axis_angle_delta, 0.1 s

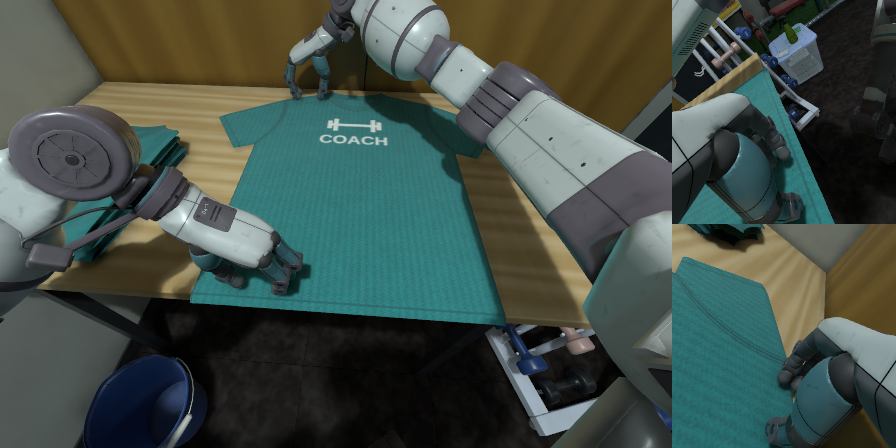R 974 -369 26, 5 -2 -100, 61 79 2, 45, tips 21 25 153, 30 91 154, 6 91 154. L 470 -27 36, 0 -2 -100, 56 83 -2, 45, tips 22 -25 153, 30 -91 154, 6 -91 154. Base. Head -30 52. Camera 243 -38 420, 53 -31 -79, -50 -87 0

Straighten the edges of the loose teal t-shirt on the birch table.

right position: 0.0 0.0 -0.4; thumb: 0.0 0.0 0.0; index: 0.0 0.0 0.0; middle: 0.0 0.0 0.0
left position: 0.0 0.0 -0.3; gripper: 4.5; thumb: 0.0 0.0 0.0; index: 0.0 0.0 0.0; middle: 0.0 0.0 0.0
base: 0.0 0.0 0.0
